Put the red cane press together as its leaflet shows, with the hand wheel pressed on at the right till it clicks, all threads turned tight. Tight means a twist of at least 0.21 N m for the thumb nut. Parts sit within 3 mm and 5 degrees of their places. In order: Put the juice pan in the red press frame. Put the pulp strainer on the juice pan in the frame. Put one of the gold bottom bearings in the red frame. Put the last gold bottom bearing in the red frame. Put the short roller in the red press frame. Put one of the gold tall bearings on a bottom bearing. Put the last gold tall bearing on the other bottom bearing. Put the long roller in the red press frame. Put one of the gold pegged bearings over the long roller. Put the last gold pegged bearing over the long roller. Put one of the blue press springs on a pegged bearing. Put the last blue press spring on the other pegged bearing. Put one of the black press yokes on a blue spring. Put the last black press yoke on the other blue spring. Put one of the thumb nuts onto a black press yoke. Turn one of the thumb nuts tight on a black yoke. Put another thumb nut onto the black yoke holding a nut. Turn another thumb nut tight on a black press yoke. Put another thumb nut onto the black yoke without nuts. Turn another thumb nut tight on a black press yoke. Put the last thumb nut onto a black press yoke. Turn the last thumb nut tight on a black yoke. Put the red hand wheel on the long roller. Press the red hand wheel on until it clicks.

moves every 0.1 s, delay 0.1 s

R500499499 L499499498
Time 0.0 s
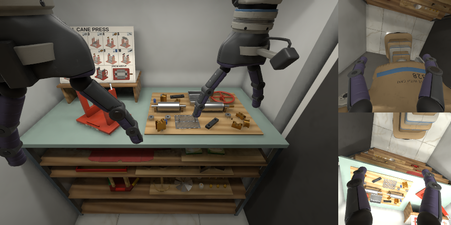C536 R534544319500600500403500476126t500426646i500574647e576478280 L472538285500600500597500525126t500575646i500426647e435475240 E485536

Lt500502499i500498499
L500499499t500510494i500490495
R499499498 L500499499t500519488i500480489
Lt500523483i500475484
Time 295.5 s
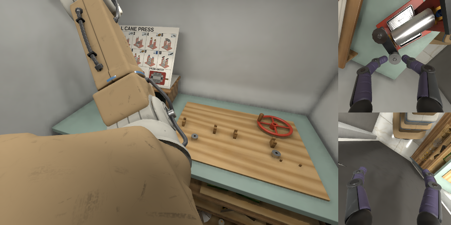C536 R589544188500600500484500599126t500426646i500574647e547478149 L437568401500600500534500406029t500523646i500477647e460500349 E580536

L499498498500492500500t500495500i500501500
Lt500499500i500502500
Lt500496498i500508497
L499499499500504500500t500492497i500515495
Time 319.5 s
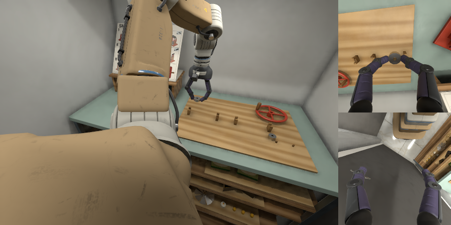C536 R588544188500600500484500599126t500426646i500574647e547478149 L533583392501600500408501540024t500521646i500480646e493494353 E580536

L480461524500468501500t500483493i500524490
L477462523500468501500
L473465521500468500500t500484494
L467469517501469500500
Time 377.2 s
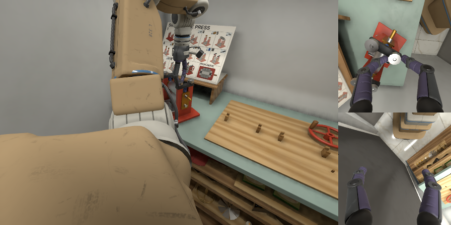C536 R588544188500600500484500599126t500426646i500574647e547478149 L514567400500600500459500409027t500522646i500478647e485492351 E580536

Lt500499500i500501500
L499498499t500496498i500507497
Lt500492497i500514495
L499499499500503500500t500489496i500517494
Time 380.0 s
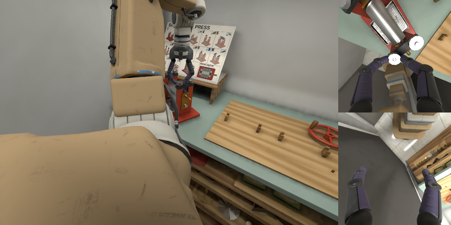C536 R588544188500600500484500599126t500426646i500574647e547478149 L514567400500600500599500486022t500520646i500481646e487489347 E580536

L499498499500505500500t500503500i500497500
L499498498500471500500t500505500i500495500
L499499499500452500500t500506500i500495500
L499499499501445500500t500504500
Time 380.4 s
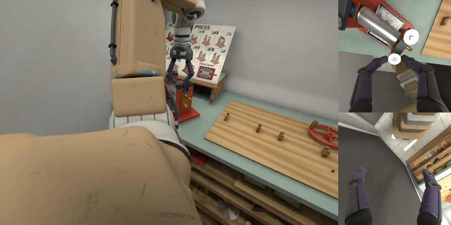C536 R588544188500600500484500599126t500426646i500574647e547478149 L513567400499600500594500466029t500523646i500477646e487488347 E580536

L499499499501442500500i500498500
L500498498500444500500
L500498498500443500500e501504505
L499498499500443500500e501500501
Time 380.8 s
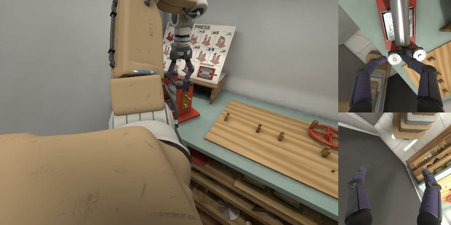C536 R588544188500600500484500599126t500426646i500574647e547478149 L514567400500600500592500539036t500527646i500474647e485492351 E580536

L499498499500443500500e502500500
L499499499500443500500e502502501
L499499498500441500500e501502501
L499498498500442500500e501501500
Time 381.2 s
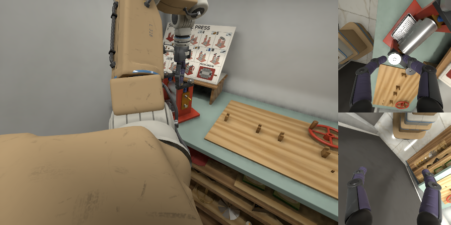C536 R588545188500600500484500599126t500426646i500574647e547478149 L514567400500600500531500595036t500527646i500474647e485492351 E580536

L499498499500442500500e502500500
L499498499501442500500e502500500
L499498499501442500500e502500500
L499498498500442499500e502501501
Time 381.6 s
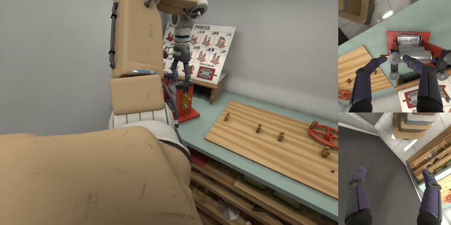C536 R588544188500600500484500599126t500426646i500574647e547478149 L514567400499600500438499579036t500527646i500474647e485492351 E580536

L499498499500443499500e502501501
L499499499500442500500e502501501
L499499498500443500500e502500501
L499499498500443500500e502500500
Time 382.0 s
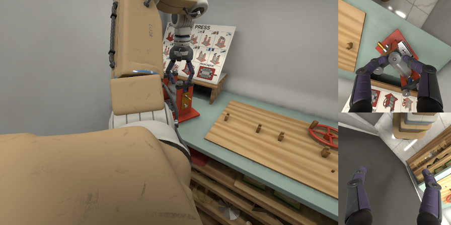C536 R588544188500600500484500599126t500426646i500574647e547478149 L514567400499600500400499502036t500527646i500474647e485492351 E580536

L499498499500443500500e503500499
L499498499501444499500t500495500i500505500
L499498499501450499500e500501501
L499498499500459500500t500495500i500505500
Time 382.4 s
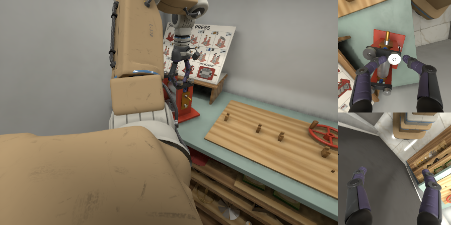C536 R588544188500600500484500599126t500426646i500574647e547478149 L514567400500600500433500426035t500526646i500474647e485493351 E580536

L499498498500476500500t500495500i500505500
Lt500495500i500505500
L499499499500499500500t500498499i500504499
Lt500494497i500510496
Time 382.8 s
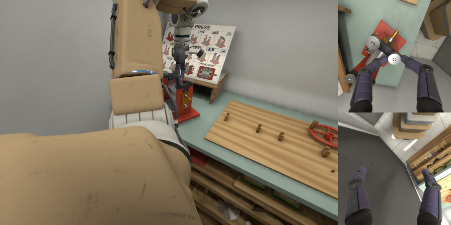C536 R588544188500600500484500599126t500426646i500574647e547478149 L514567400500600500466500406026t500521647i500479647e485493351 E580536

Lt500490496i500516494
Lt500489496i500516494
L499498498t500489496
L499498498500510500500
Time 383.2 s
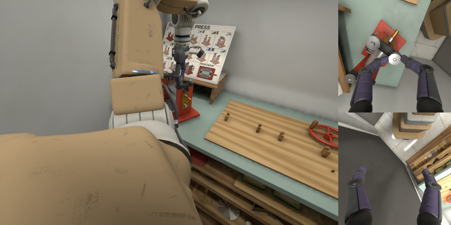C536 R588544188500600500484500599126t500426646i500574647e547478149 L514567400499600500466500406024t500521646i500480646e485493351 E580536

L499498498500529500500
L499498498500545500500
L499498499500552500500
L499498499500557500500
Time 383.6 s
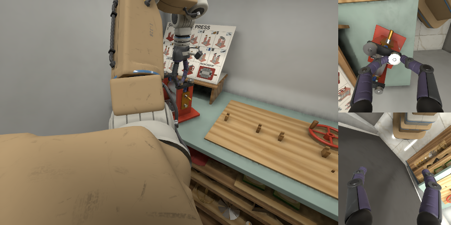C536 R588544188500600500484500599126t500426646i500574647e547478149 L514567400499600500433500425023t500520645i500480646e486491350 E580536

L499498498500558500500e503496497
L499498498500558500500e501500501
L499498499500557500500e501501502
L499498499500557500500e502501501
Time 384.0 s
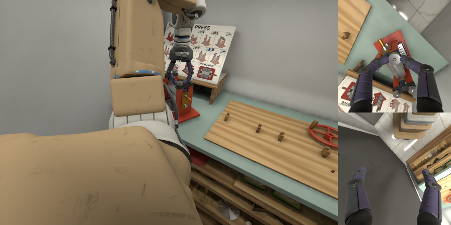C536 R588544188500600500484500599126t500426646i500574647e547478149 L514568400500600500400500502023t500520645i500480646e486490348 E580536

L499498498500558500500e503500500
L499498498500558500500e503500500
L499498498500558500500e503500500
L499498498500558500500e503500500
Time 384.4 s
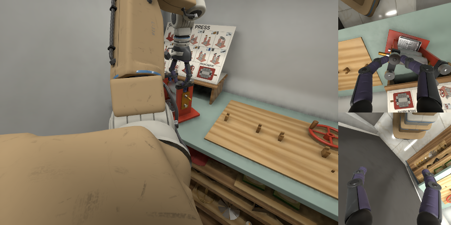C536 R588544188500600500484500599126t500426646i500574647e547478149 L514567400500600500437500578023t500520645i500480646e486489348 E580536

L499498498500557500500e503500501
L499498499501558500500e502500501
L499498499501558500500e502500501
L499498498500558500500e503500501
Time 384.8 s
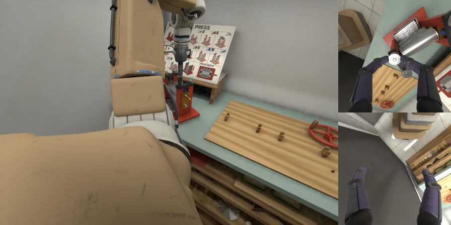C536 R588544188500600500484500599126t500426646i500574647e547478149 L514568400500600500518500598023t500520645i500480646e486489348 E580536

L499498498500558500500e503500501
L499498499500558500500e502501500
L499498499501557500500e502501501
L499498498501557500500e501501501
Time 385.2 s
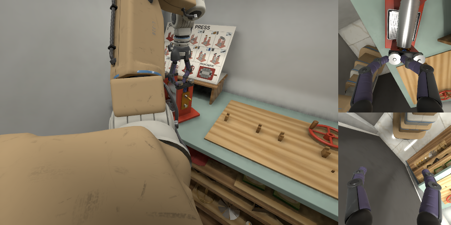C536 R588544188500600500484500599126t500426646i500574647e547478149 L514568400500600500587500548023t500520645i500480646e487489348 E580536

L499498498500558500500e502501501
L499498499500554500500t500495499i500508498
L499498499500547500500t500499500i500501500
L499498498500523500500t500502500i500498500
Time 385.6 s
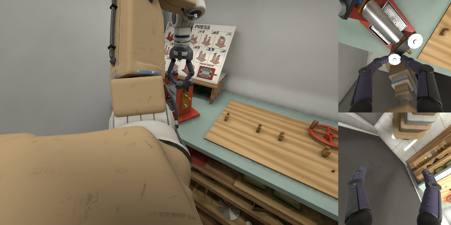C537 R588544188500600500484500599126t500426646i500574647e547478149 L514567400500600500595500467023t500520645i500480646e487488347 E580536

L499498498500486500500t500504500i500496500e499505506
L499499499500459500500
L499499499500448499500
L500498499500443500500i500498500
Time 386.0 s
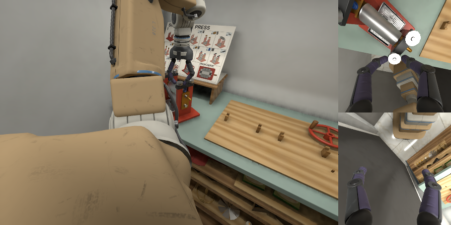C536 R588544188500600500484500599126t500426646i500574647e547478149 L513567400500600500597500475031t500524646i500477647e486490348 E580536

L500498499500443500500t500501500i500498500
L499499498500443500500t500501500e500504504
L499498498500442500500t500501500e501500501
L499498498500443500500t500501500e503500500
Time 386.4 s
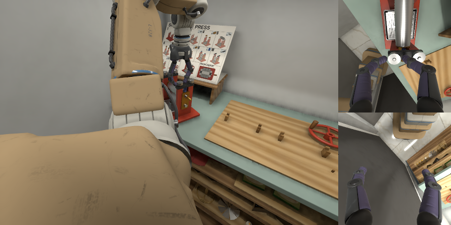C536 R588544188500600500484500599126t500426646i500574647e547478149 L514567400500600500582500557034t500525646i500475647e485492351 E580536

L499499499500443500500e503500500
L499499499500443500500
L499498499500443500500e502501501
L499498499500442500500e503499499
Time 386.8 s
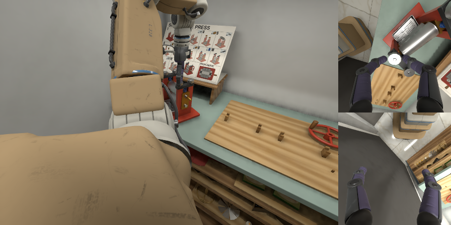C536 R588544188500600500484500599126t500426646i500574647e547478149 L514568400500600500510500600035t500526646i500474647e485493351 E580536

L499498498500442500500e503499500
L499498498500442500500e502500501
L499499499500442500500e502500500
L499499499500443500500e502501501
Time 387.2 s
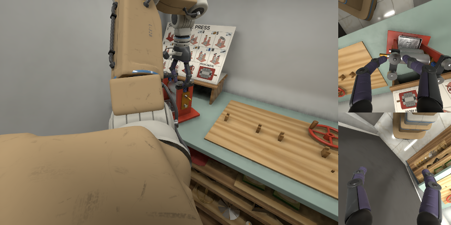C536 R588544188500600500484500599126t500426646i500574647e547478149 L514568400500600500438500578035t500526646i500474647e485492351 E580536

L499498498500442500500e502501501
L499498499501442500500e501501501
L499498499501443500500e501501500
L499498498500442499500e502501500
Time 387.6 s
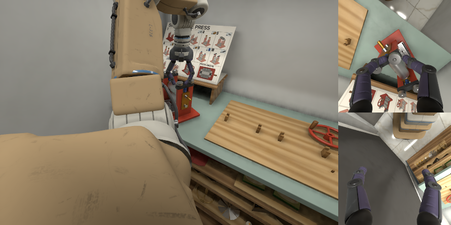C536 R588545188500600500484500599126t500426646i500574647e547478149 L514568400499600500400499493035t500526646i500474647e485493351 E580536

L499498498500442499500e502500500
L499498499500447500500t500495500i500505500e501501501
L499499499500453500500e501501502
L499499499500467500500i500505500
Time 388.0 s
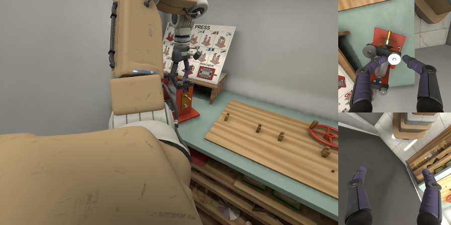C536 R588544188500600500484500599126t500426646i500574647e547478149 L514567400499600500439500421034t500526646i500475647e485492351 E580536

L499499499500484500500t500495500i500505500
Lt500498499i500504499
Lt500494498i500510497
Lt500490496i500515494
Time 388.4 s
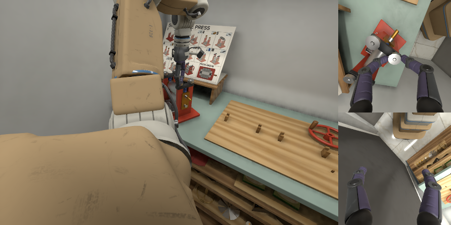C536 R588545188500600500484500599126t500426646i500574647e547478149 L514568400499600500467499406027t500522646i500478647e485493352 E580536

L499498498501511500500t500489496i500516494
L499498498501529500500t500489496i500516494
L499498498500544500500
L499498499500553500500
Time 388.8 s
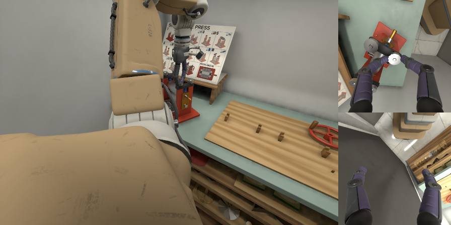C536 R588545188500600500484500599126t500426646i500574647e547478149 L514568400499600500455500411024t500521645i500480646e485492351 E580536

L499498499500556500500
L499497498500558500500e505497497
L499498498500558500500e503501501
L499498499500558500500e502502502
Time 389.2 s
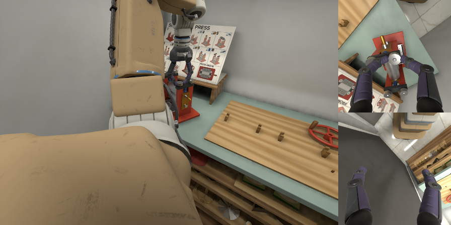C536 R588544188500600500484500599126t500426646i500574647e547478149 L514568400500600500402500480024t500520645i500480646e486490348 E580536

L499498498500558500500e503500501
L499498498500558500500e504499500
L499498498500558500500e504499500
L499498499500559500500e503500501
